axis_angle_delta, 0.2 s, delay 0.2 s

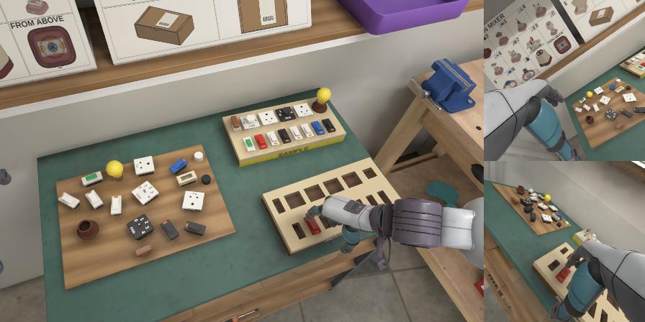R 526 -268 83, 0 1 -100, 93 37 1, 62, tips 21 3 153, 23 116 155, 8 55 92. L 611 330 412, 0 0 -100, -100 0 0, 119, tips 22 14 152, 30 -130 154, 6 -130 154. Base. Camera 310 92 862, 52 -24 -82, -35 -94 5

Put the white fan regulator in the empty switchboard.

right position: 3.7 8.8 1.6; rotation: -0.69 0.45 -0.57 0.7; gripper: 6.1; thumb: 0.0 0.0 0.0; index: -0.2 -0.2 0.0; middle: 0.0 0.0 -0.1
left position: -0.1 0.0 0.0
base: 0.0 0.0 0.0
